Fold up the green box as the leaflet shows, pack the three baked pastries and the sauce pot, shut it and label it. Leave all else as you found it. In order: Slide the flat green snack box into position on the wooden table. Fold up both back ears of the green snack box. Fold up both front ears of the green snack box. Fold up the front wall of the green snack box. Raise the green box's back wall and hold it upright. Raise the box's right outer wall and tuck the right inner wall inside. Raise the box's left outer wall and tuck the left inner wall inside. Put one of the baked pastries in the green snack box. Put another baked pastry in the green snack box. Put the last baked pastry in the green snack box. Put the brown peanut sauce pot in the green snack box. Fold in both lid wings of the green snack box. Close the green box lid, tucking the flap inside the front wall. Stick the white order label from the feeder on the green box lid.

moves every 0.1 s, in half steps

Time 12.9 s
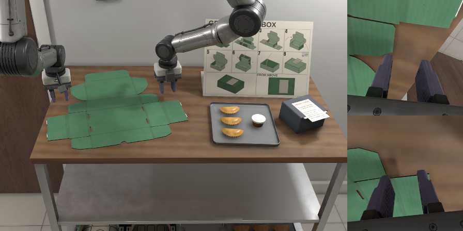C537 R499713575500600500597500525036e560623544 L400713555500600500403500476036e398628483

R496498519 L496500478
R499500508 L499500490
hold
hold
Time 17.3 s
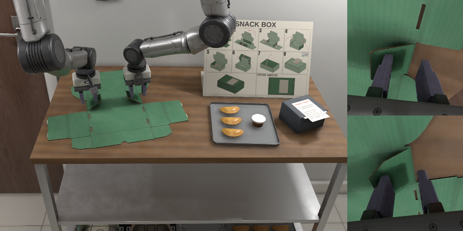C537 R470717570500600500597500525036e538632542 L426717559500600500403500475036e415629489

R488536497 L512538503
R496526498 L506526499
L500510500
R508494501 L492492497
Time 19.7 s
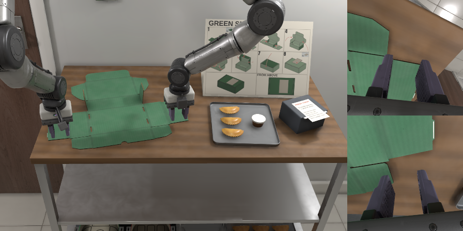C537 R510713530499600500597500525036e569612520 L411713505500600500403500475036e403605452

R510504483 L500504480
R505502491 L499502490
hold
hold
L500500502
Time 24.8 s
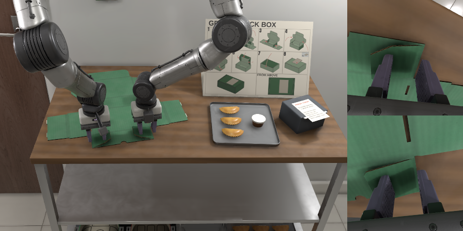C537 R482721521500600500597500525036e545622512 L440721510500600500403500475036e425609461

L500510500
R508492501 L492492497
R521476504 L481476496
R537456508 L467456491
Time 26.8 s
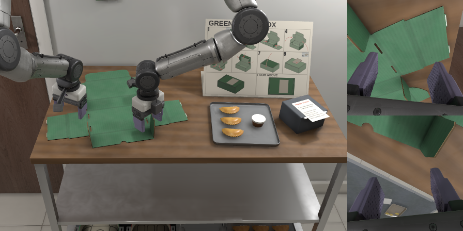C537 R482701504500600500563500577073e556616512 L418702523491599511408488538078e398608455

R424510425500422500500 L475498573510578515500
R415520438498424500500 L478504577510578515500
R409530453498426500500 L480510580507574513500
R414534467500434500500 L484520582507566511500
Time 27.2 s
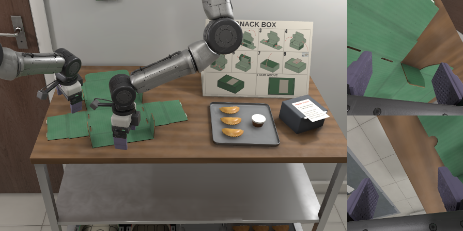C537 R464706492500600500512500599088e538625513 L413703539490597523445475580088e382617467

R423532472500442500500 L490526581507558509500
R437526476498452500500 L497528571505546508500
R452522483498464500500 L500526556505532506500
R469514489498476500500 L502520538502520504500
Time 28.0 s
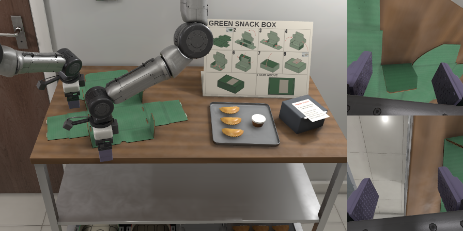C537 R450713487500600500475500597088e517629515 L412710555493595529476470592088e374625484

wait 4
L500500498
hold
hold
hold
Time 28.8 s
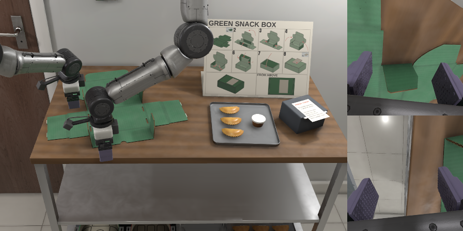C537 R450713487500600500476500597088e517629515 L412710555493595529476470592088e374625484

R498506500 L504506504502502500500
R498512500 L511512505
R496520502 L515516507
R496526504 L519516506
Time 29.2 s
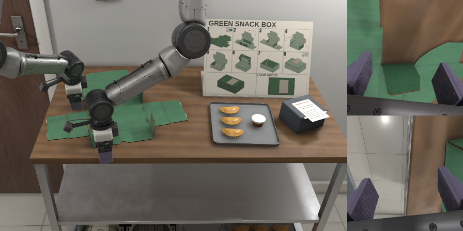C537 R450715487500600500476500597088e515630515 L414712556493595530477469592088e376626485

R496528504 L523518508
R496528502 L531518509
R498524502 L535518506
R496520502 L529518505
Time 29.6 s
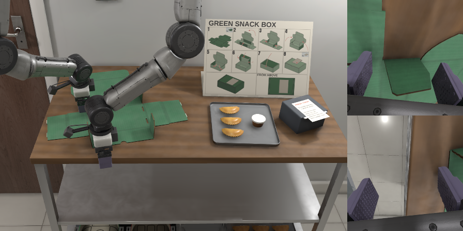C537 R449721487500600500476500597088e511630516 L421716558493595530477469592088e382628488

R498518502 L518520502
R496514502 L510520501
R498508502 L504518498
R498504502 L500512498
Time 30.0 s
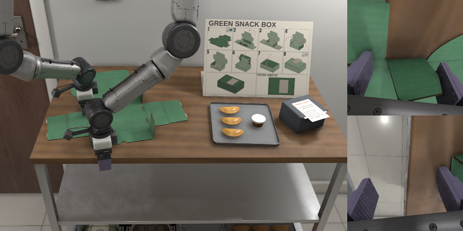C537 R448724488500600500476500597088e508630516 L423719558493595530477470592087e385630490

R499502512
R496502521
R498496518e506506517
R499490512
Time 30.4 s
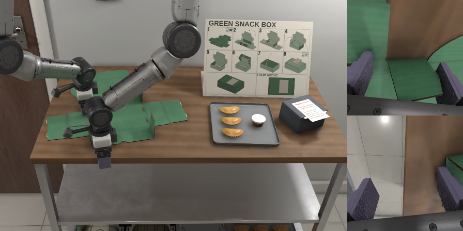C537 R448723489500600499476501597086e509631518 L423719558493596529477470593086e385630490

R497480514 L500510500
R495470515 L500510498504502502500
R494466521
R496468521
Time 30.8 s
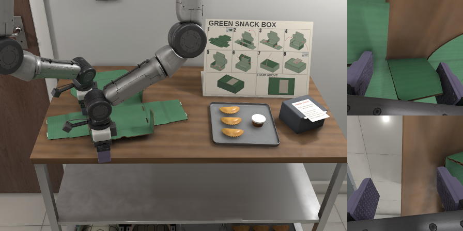C537 R448717491501600498476502597085e513631519 L423719558493595529477470593086e385630490

R500486502
R504506481
R505524475
R506532481 L500510498
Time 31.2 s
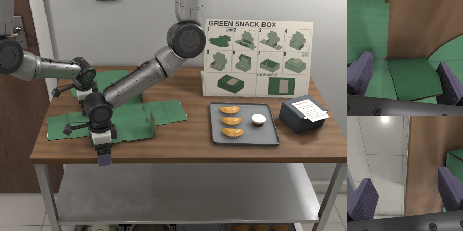C537 R448719488500600500476500597088e512630517 L423719558493595529477470593086e385630490

R501530494
R500522500
R499510508
R498502516
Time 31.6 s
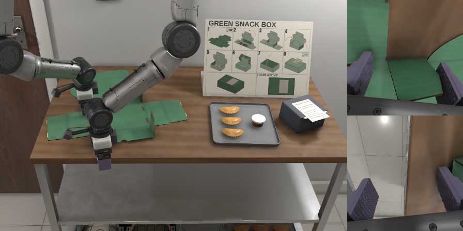C537 R448724488500600500476500597088e508630517 L423719558493595529477470593087e385630490

R498496516
R499492510502500500500
R499484512506500501500
R498478516508500503500
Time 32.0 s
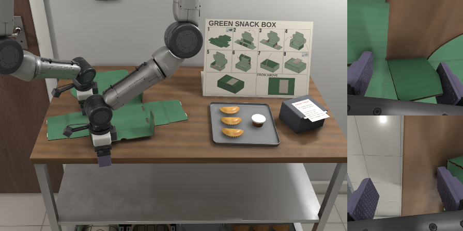C537 R448721490499600502475498597086e510630518 L423719558493595529477470593086e385630490

R496474522510500503500
R495474529514502503500
R492474535519502504500
R488476543521502506500
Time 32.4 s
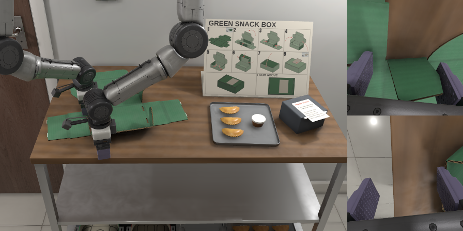C537 R447715494497599511475488596085e514630518 L423719558493595529477470593086e385630490

R487482550519502506500
R487488554517502504500
R489496551512500503500
R492500541510500501500e496508523
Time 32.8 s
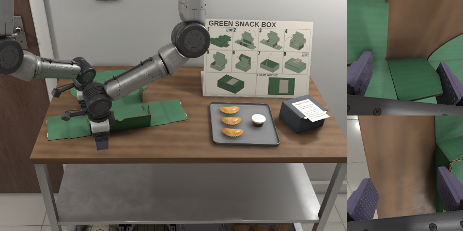C537 R444713503494597522476478594087e516631520 L423719558493595529477470593086e385630490

R495500529
R498500518
R499502510
R501502506
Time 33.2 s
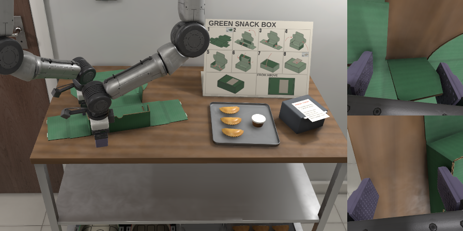C537 R444712506494597523476476594087e515632522 L423719558493595529477470593087e385630490

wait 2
L501502494502500500500
L503492488500500500500
L504486479498500500500
L506480477496500498500
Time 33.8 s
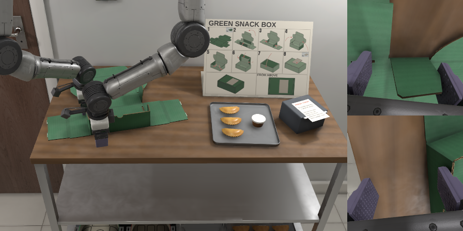C537 R444712506494597523476476594087e515632523 L423717556493596529477471593089e384629488

L505476473490500497500
L507474471488500497500
L509474467486500497500
L510476463483500496500
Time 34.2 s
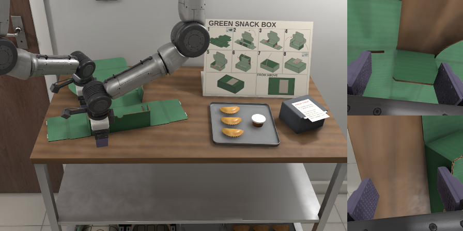C537 R444712506494597523476476594087e515632522 L424712552495598522477478595090e383627485

L510478459481500496500
L510482457479500496500
L509488455479500496500
L509494455481500496500
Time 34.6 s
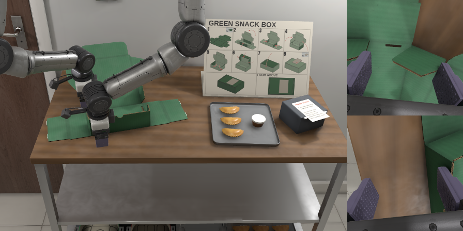C537 R444712506494597523476476594087e515632522 L426707545497599510476489597090e381626483

L510498457483500496500
L510502459483500496500
L508510463
L507516467
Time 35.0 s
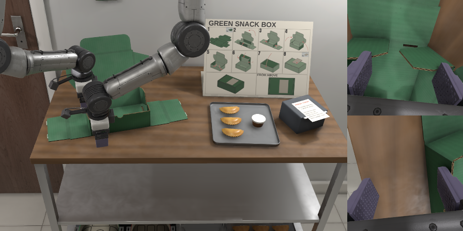C537 R444712506494597523476476594087e515632522 L428706539499600503476496597089e381625480

L505520469
L504522476
L500522484
L499520492
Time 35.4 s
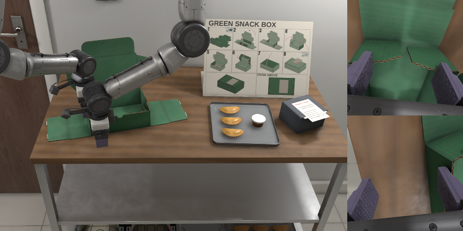C537 R444712505494597523476476594087e515632522 L429707534499600504476496597086e382624478

hold
L497518494
hold
hold
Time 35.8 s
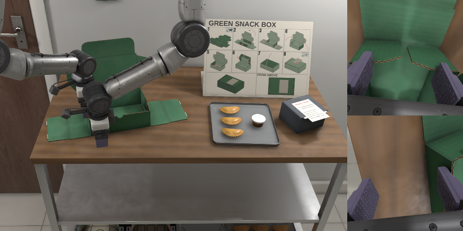C537 R444712505494597523476476594087e515632522 L429707534499600503476497597086e382624478

R510496499496502498460
R525492489492504497460
R553486486486512497460
R573482486484522500500
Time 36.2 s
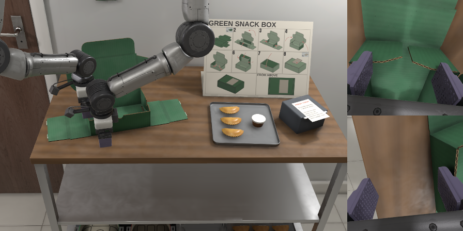C537 R449711504496598517480482596088e521631522 L429707533500600502476498597087e382624478

R593486504488540501500
R603490526492554501460
R612490537494564503460e607470501
R617490540494568503460
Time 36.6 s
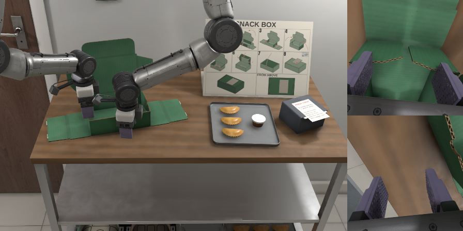C537 R470708507499599511516490598052e542627521 L429707533500600502476498597087e382624478

R619490542494568503460
R617490542494568503460
R609492545494564503460
R600496552496560502500e576454518
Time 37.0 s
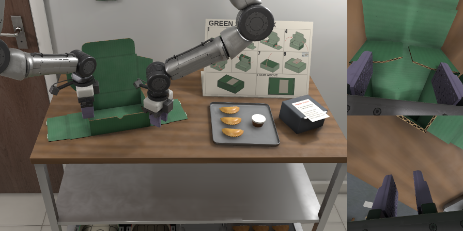C537 R495706516501600505562495579022e563616521 L429707533500600502476498597087e381624478

R581504568496554502500
R565512584496548502500
R548518598498542502500
R543520604498538502500
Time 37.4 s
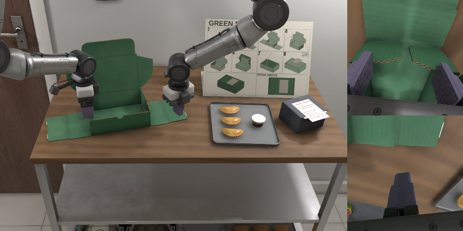C537 R510708533501600503586498551000e573611528 L429707533500600502476498597087e382624478

R536520597496534502500
R531516585498530500500
R525512568498524500500
R520510554498518500500e505500530
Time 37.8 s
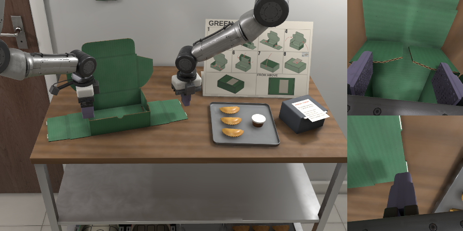C537 R516711551500600500595500531000e575611536 L429707533500600502476498597087e382624478

R514508535500512500500e504500522
R508504521500508500500
R505502508
hold
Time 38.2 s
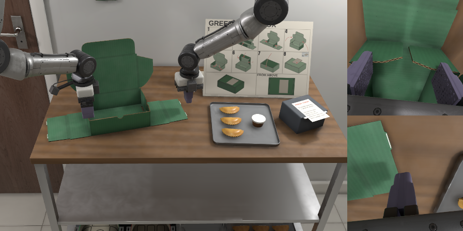C537 R519713556500600500597500524000e576611539 L429707533500600502476498597087e382624478

hold
R500512504
R499524506500498500500
R499534508
